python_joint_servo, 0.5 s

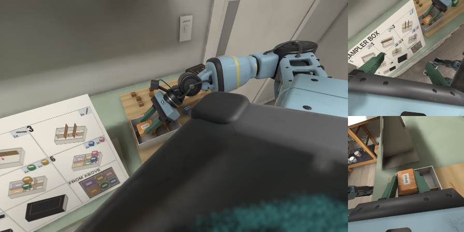R joints 100 83 -96 133 -76 29 -33, 392 -210 997, 32 74 -60, 92 -40 0, 45. L joints 107 47 -36 139 -77 99 18, 328 146 1233, 41 -45 -80, -90 -32 -28, 110. Torso joints 462. Base. Head -49 49. Camera 129 -59 1376, 43 -50 -76, -76 -65 0
right.servo_j([1.743, 1.444, -1.681, 2.314, -1.322, 0.513, -0.569])
right.gripper.move(0.045)
left.servo_j([1.867, 0.822, -0.622, 2.427, -1.348, 1.724, 0.312])
left.gripper.move(0.110)
torso.move(0.462)
base.move(0.000, 0.000, 0.000)
head.move(-0.861, 0.856)

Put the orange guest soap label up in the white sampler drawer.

right.servo_j([1.703, 1.446, -1.696, 2.320, -1.304, 0.435, -0.629])
right.gripper.move(0.041)
